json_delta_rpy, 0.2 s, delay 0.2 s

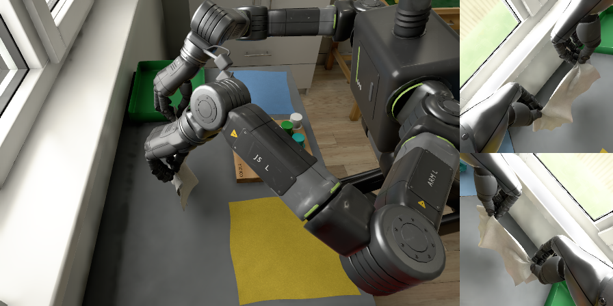R 590 91 188, 0 0 -100, 92 38 0, 0, tips 16 43 122, 19 58 125, 4 56 125, -13 53 122, -27 54 109. L 580 250 188, 0 0 -100, -96 26 0, 0, tips 14 -45 124, 22 -54 127, 1 -50 126, -13 -47 122, -28 -49 109. Base. Camera 476 671 687, -1 -67 -74, -100 1 0

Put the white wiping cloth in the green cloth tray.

{"right": {"position": {"x": 0.6, "y": -22.2, "z": -0.1}}, "left": {"position": {"x": 0.6, "y": -23.0, "z": 0.4}}}
